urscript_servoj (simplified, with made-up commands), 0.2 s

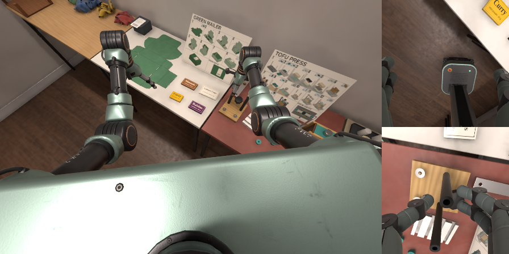R joints 37 8 56 7 -93 24, 601 -313 156, -1 0 -100, 88 -48 -1, 30, tips 0 -24 146, 12 23 146, -12 23 146. L joints 37 -6 76 -5 -113 92, 589 194 266, 0 0 -100, 0 -100 0, 126, tips 0 75 145, 12 -74 147, -12 -74 147. Torso joints 945. Base. Camera 114 -7 832, 39 -4 -92, -11 -99 0
right: servoj([0.6403, 0.1451, 0.9711, 0.1205, -1.6190, 0.4155])
right: rq_move(194)
right: set_thumb([0.000, -0.024, 0.146])
right: set_index([0.012, 0.023, 0.146])
right: set_middle([-0.012, 0.023, 0.146])
left: servoj([0.6371, -0.1030, 1.3343, -0.0899, -1.9711, 1.5977])
left: rq_move(0)
left: set_thumb([0.000, 0.075, 0.145])
left: set_index([0.012, -0.074, 0.147])
left: set_middle([-0.012, -0.074, 0.147])
set_torso([0.945])
set_base([0.000, 0.000, 0.0000])

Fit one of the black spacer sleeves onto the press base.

right: servoj([0.6464, 0.1408, 0.9002, 0.1161, -1.5519, 0.4091])
set_base([0.000, 0.000, 0.0003])
